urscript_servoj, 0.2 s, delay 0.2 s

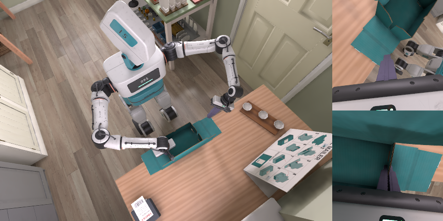R joints 98 23 -108 85 99 -77 61, 504 -105 796, 0 0 -100, -4 -100 0, 2. L joints 107 57 -112 89 126 -76 -19, 470 250 866, -10 -45 -89, -66 -64 40, 0. Torso joints 260. Base. Camera 742 -133 1954, -39 14 -91, 53 84 -9
servoj([1.7151, 0.4084, -1.8794, 1.4812, 1.7334, -1.3371, 1.0716]) # right
rq_move(251) # right
servoj([1.8691, 1.0033, -1.9602, 1.5489, 2.2068, -1.3236, -0.3295]) # left
rq_move(255) # left
set_torso([0.260])
set_base([0.000, 0.000, 0.0000])

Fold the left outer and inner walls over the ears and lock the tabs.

servoj([1.6939, 0.4075, -1.8937, 1.4816, 1.7169, -1.3147, 1.0709]) # right
rq_move(255) # right
servoj([1.8168, 1.1616, -1.9601, 1.5464, 2.2799, -1.2889, -0.2443]) # left
set_torso([0.259])
